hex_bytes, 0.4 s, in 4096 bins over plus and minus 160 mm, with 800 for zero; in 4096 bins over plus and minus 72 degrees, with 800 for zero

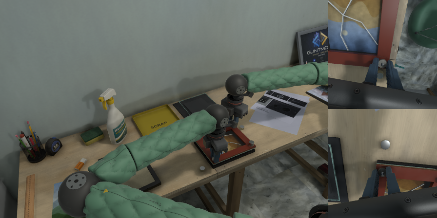R 243 795 909, 0 100 0, 67 0 -74, 17. L 134 794 717, 0 100 0, 28 0 -96, 18. Camera 844, -5 60 80, 100 9 0

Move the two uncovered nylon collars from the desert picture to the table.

81A82E6F57FF802917FFF7DA7E16F98017FF914FF7
